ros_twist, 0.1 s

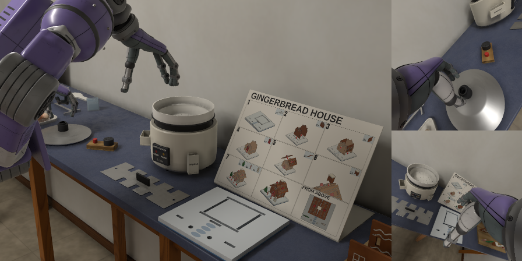R 406 -264 372, 0 0 -100, 100 0 0, 96, tips 15 -12 123, 21 106 124, 4 106 125, -13 107 122. L 434 413 89, 0 0 -100, -96 26 0, 56, tips 15 -11 124, 24 -82 125, 7 -83 126, -10 -40 66. Base. Camera -124 -1178 678, 55 75 -37, 81 -59 1

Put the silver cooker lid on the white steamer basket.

right_twist: {linear: {x: 0.000, y: 0.000, z: 0.000}, angular: {x: 0.00, y: 0.00, z: 0.00}}
right_gripper: {position: 0.096}
right_thumb: {thumb_x: 0.000, thumb_y: 0.000, thumb_z: 0.000}
right_index: {index_x: 0.000, index_y: 0.000, index_z: 0.000}
right_middle: {middle_x: 0.000, middle_y: 0.000, middle_z: 0.000}
right_ring: {ring_x: 0.000, ring_y: 0.000, ring_z: 0.000}
left_twist: {linear: {x: -0.005, y: -0.001, z: -0.007}, angular: {x: 0.00, y: 0.00, z: 0.00}}
left_gripper: {position: 0.057}
left_thumb: {thumb_x: 0.000, thumb_y: 0.000, thumb_z: 0.000}
left_index: {index_x: 0.000, index_y: 0.000, index_z: 0.000}
left_middle: {middle_x: 0.000, middle_y: 0.000, middle_z: 0.000}
left_ring: {ring_x: 0.000, ring_y: 0.000, ring_z: 0.000}
cmd_vel: {linear: {x: 0.000, y: 0.000}, angular: {z: 0.00}}
